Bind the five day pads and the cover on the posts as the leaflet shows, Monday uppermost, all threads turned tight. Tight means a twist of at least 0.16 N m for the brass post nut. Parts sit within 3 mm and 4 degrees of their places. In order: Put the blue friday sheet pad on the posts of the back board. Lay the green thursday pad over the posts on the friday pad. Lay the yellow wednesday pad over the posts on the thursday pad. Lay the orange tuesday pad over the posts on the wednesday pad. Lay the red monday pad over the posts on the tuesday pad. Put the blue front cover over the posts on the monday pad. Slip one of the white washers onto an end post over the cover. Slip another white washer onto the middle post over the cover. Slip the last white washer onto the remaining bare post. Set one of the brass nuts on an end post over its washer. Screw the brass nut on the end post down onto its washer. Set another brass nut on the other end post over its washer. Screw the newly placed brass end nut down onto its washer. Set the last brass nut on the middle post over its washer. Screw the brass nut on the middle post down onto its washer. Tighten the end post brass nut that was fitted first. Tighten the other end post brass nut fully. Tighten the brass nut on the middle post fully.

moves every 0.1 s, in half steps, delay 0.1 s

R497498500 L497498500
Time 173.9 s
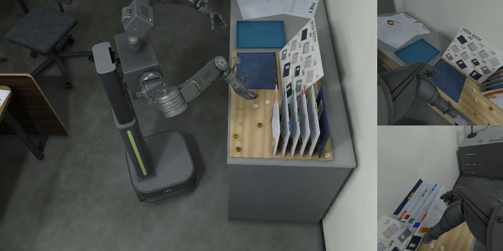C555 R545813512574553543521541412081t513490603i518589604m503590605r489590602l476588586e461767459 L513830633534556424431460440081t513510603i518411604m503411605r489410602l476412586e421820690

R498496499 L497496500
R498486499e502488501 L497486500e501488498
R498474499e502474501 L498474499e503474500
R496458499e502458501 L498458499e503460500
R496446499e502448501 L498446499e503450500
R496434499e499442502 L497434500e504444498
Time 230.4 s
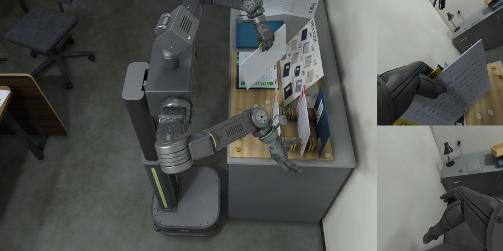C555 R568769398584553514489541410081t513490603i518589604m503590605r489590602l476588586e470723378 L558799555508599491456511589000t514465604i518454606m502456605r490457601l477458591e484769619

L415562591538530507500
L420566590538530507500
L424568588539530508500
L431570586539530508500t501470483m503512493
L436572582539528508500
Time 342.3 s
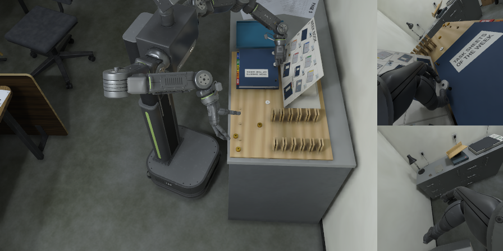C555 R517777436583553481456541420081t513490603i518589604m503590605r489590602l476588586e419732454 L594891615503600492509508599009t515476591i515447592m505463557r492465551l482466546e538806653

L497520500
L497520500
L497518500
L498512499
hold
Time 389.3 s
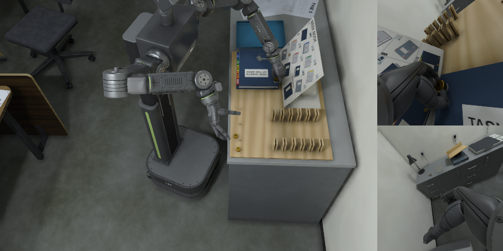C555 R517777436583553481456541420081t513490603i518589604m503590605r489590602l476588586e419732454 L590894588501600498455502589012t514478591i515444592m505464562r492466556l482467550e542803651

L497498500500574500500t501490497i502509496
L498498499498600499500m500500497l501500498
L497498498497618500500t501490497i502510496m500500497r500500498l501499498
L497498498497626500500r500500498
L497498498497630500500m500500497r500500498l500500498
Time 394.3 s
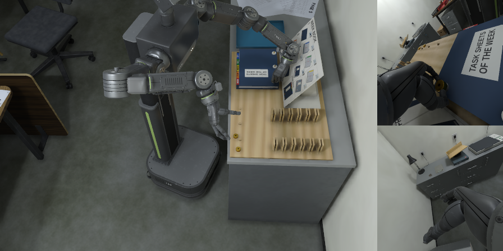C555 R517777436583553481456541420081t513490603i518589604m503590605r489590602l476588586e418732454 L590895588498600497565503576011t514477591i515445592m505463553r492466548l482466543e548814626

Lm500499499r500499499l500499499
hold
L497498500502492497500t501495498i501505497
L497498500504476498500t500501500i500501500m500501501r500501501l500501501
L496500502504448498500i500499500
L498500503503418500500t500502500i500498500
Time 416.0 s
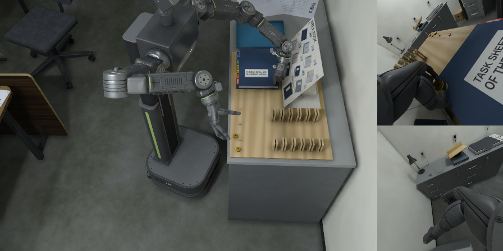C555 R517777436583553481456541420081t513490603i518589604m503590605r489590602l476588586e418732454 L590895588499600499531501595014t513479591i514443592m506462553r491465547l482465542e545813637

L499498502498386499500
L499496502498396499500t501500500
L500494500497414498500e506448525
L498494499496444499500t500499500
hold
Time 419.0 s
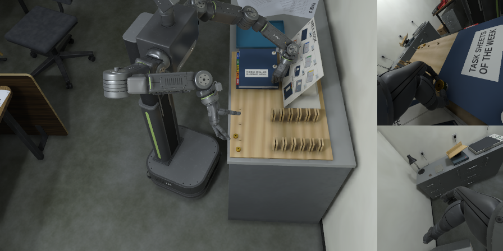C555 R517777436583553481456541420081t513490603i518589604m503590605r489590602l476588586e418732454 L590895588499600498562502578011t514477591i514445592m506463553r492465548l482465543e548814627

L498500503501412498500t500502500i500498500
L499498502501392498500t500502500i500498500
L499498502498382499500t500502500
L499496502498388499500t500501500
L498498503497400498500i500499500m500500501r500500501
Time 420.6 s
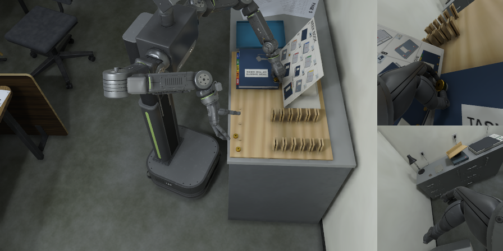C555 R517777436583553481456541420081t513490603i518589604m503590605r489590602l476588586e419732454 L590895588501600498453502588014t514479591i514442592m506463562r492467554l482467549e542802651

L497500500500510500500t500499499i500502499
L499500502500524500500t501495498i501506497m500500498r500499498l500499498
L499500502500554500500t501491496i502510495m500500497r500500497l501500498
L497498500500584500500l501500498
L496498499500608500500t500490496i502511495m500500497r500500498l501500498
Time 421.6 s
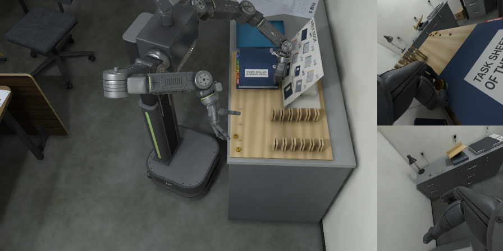C555 R517777436583553481456541420081t513490603i518589604m503590605r489590602l476588586e419732455 L590895588499600498546502589010t514477590i514444592m506463556r492466550l483467546e546813634

hold
L496496502500506500500
Lm500499498r500499499l500499499
hold
hold
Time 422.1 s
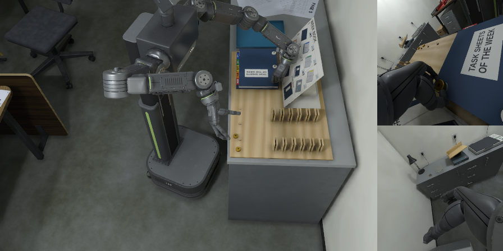C555 R517777436583553481456541420081t513490603i518589604m503590605r489590602l476588586e418732455 L590895588498600498565503576011t514477590i514445592m506463554r492466548l482467544e548814627

L496498502501484498500t501494498i501506497
L498498503501462498500t500499500i500501500m500501501
L498498503501432498500t500501500i500499500r500501500l500501500
L498498503501406498500t500502500i500498500
L499498502500386500500t500503500i500498500
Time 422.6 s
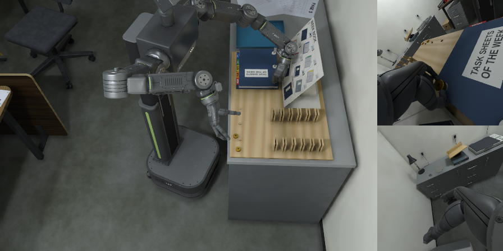C555 R517777436583553481456541420081t513490603i518589604m503590605r489590602l476588586e418732454 L590895588499600498551502586012t513478591i514444592m506463554r492466548l482466543e547814633

L499498502500380500500t500502500
L499498502498388499500
L499496502498402499500
L499496502497416498500t500499500
L497494500496442499500
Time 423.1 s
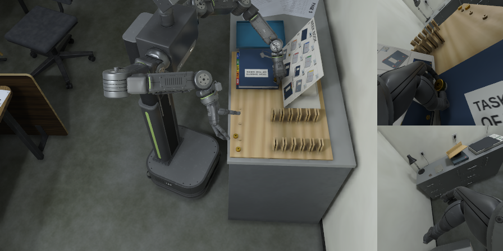C555 R517777436583553481456541420081t513490603i518589604m503590605r489590602l476588586e419732454 L590895589500600500477500597015t513480591i514442592m506463554r492467548l482467543e540808649

hold
hold
hold
Lm500500502r500500503l500500502
hold
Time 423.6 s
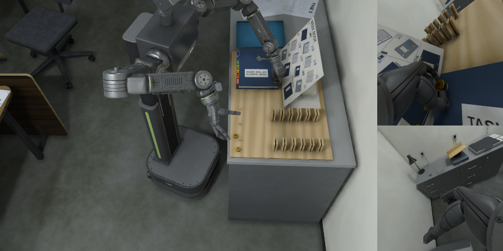C555 R517777436583553481456541420081t513490603i518589604m503590605r489590602l476588586e419732454 L590895589501600498453502588015t513479591i514442592m506463554r492467548l482467543e541803651

Lt502495500i501506500m499500508r499500507l500500506
L497500498500504500500
L497500498500508500500t501496500i500501500
L496500499500512500500t500499499i500503498
L497500500501530498500t501495497i501507496m500500498r500499498l501500499
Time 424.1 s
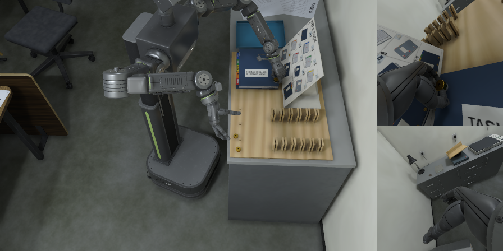C555 R517777436583553481456541420081t513490603i518589604m503590605r489590602l476588586e419732454 L590895588501600498454502589011t514477591i515444593m505463562r491467555l482467549e541804651

L497500500501562498500t501491496i502511495r500500497l501500498
L497498498500592500500m501500497
L497498498497614500500t501490496i502511495m501500497r500500498l501500498
L496498499497624500500r500500498l501500498
L496498499497630500500m500500497r500500498
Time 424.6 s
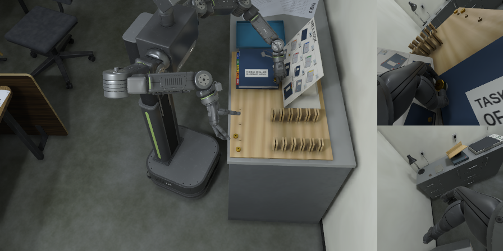C555 R517777436583553481456541420081t513490603i518589604m503590605r489590602l476588586e419732454 L590895588500600500498500600010t514477590i515444592m505463559r491467552l482467547e541810646

L494498498497620500500r500500498l500500498
L496496499499582502500
L496496499500542500500m500500498r500500498l500500498
hold
hold
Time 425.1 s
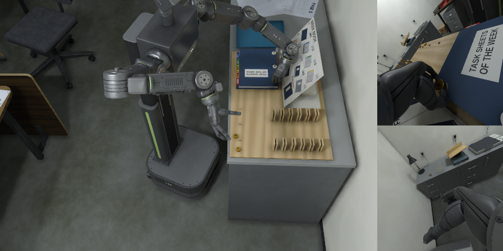C555 R517777436583553481456541420081t513490603i518589604m503590605r489590602l476588586e418732455 L590895588498600498563503577010t514477590i515445592m506463555r492467550l482467545e548815627

Lm500499498r500499499l500499499
L497498500500500500500
hold
hold
Lr500499499l500499499
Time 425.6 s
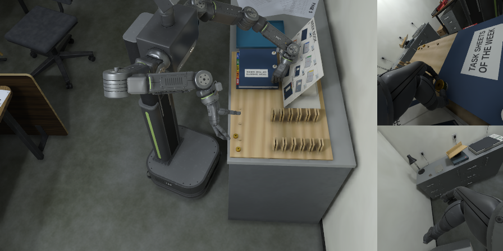C555 R517777436583553481456541420081t513490603i518589604m503590605r489590602l476588586e418732455 L590895588498600497565503576011t514477590i515445592m506462553r492466548l482466543e548815627

hold
L496498499501492498500t500495499i501506498
L496498499503476500500t500500501i500501500r500501501l500501501
L496498502503448500500t500501500i500499500
L498500503501418498500t500502500i500498500
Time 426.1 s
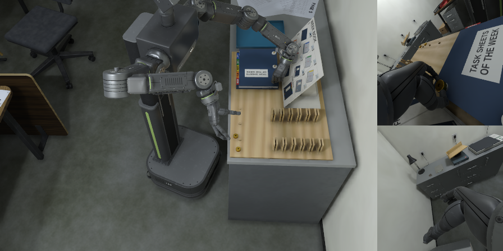C555 R517777436583553481456541420081t513490603i518589604m503590605r489590602l476588586e418732455 L590895588498600498559503580012t514478591i515445592m506462553r492466548l482466543e548815628

L498500503501394498500t500502500i500497500
L498498503501382498500t500501500
L498496503498384499500t500501499
L499496502498392499500t500500499m500501503r500500502l501500501
L499496502498402499500m500501506r500500503l501502502
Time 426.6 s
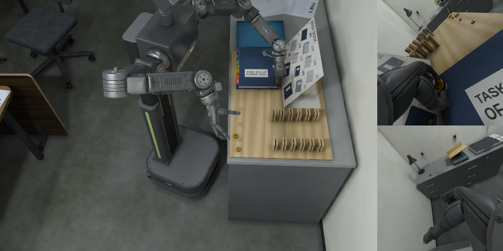C555 R517777436583553481456541420081t513490603i518589604m503590605r489590602l476588586e418732454 L590895588500600500490500600016t514480590i515442592m506462553r492466548l481466544e541811646

L498494499497428498500i499500499r500501503l501501504e509454517
Lr500500502l500500503
L496496499496484499500m500500502r500500503
Lm500500503l500500502
L497498500r500500503
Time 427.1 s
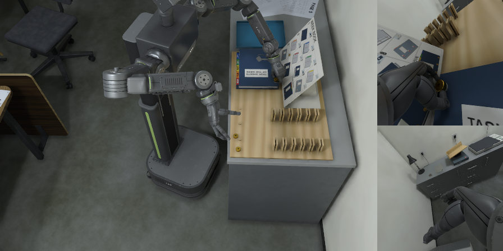C555 R517777436583553481456541420081t513490603i518589604m503590605r489590602l476588586e419732454 L590895588501600499453502588015t514480590i514442591m506463559r492467553l482467548e541803651

Lm500500502
Lt501497500i501504500m500500502l500500501
L498498499500502500500t501495500l500500501
L497498500500506500500i501505500
L497498500500510500500t500501500i500501500
L497498500500524500500t500496499i500504498m500500498r500499499l500500499
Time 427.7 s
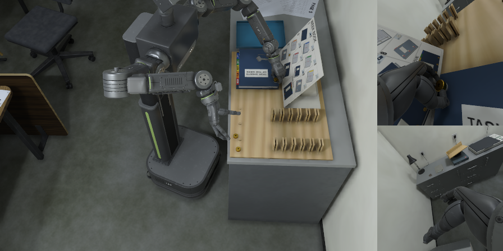C555 R517777436583553481456541420081t513490603i518589604m503590605r489590602l476588586e419732454 L590895588501600498454502589012t514478590i515444592m506463563r492467555l482467550e541804651

L497500500500554500500t501492497i501508496m500500497r500500497l501500498
L497498500500584500500t501490496i502509495
L498498499498608499500i502511496m500500497l501499498
L497498498497622500500t500491497m500500497r500500498l501500498
L496498499497628500500r500500498l500500498
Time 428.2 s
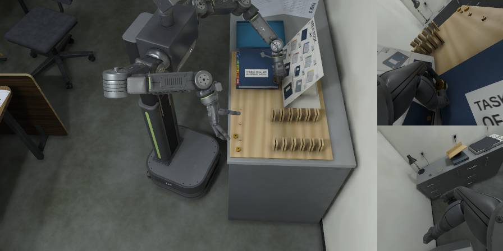C555 R517777436583553481456541420081t513490603i518589604m503590605r489590602l476588586e419732454 L590895588500600499493501600010t515477590i515444591m506463560r492467553l483467548e541810647

L496498499497626500500m500500497r500500498l500500498
L496498499498594499500
L496498499500554500500m500500497r500500498l500500498
hold
hold
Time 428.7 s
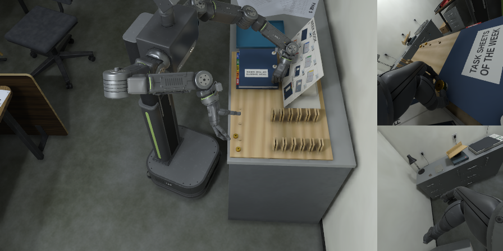C555 R517777436583553481456541420081t513490603i518589604m503590605r489590602l476588586e419732455 L590895588499600497563503578011t514477590i515445592m506463555r492467550l482467545e548815628

Lt501490496m500499498r499499499l500499499
hold
L497498500501492498500t501494498i501506497m500500499
L497498500501476498500t500499500i500501500m500501501r501501500l500501500
L499498502501452498500t500501500i500499500
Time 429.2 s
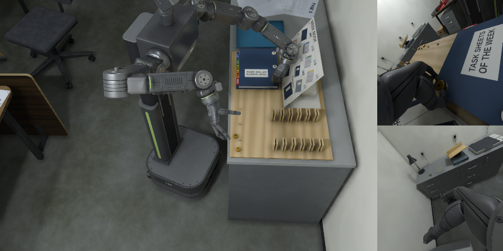C555 R517777436583553481456541420081t513490603i518589604m503590605r489590602l476588586e418732454 L590895588498600497565503576011t514477591i515445592m506462553r491466548l482466543e548815627

L498500503503422500500t500502500i500498500
L498500503501398498500t500503500i500497500
L498498503500384500500
L500496503498382499500t500501500
L500496503498392499500t500499500m500500504r500500502l500500501
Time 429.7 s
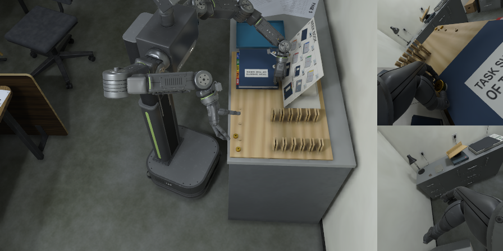C555 R517777436583553481456541420081t513490603i518589604m503590605r489590602l476588586e418732454 L590895588500600499517501599015t514481591i515442592m506463554r493467548l482467543e543812643

L499498502500402497500m500500505r499499504l500500503
L497496500497426498500m500500505l500500503e511452519
L497494498496456499500r499500503l500500503
Lm500500502l500500502
Li500500499m500500502r500500502l500500502
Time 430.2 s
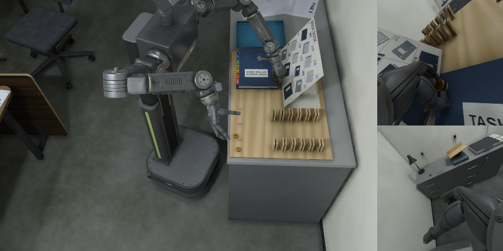C555 R517777436583553481456541420081t513490603i518589604m503590605r489590602l476588586e419732454 L590895588501600499455501589015t514480591i515442592m506464559r492466552l482467547e541804651

Lm500500502
Ll501500501
Lt501497499i500504500m500500501r500500502l501500502
L497498500498502499500t501495499i500505500
L497500500498506499500i500505500r500500501
L497500500500510500500t500499499i500502499
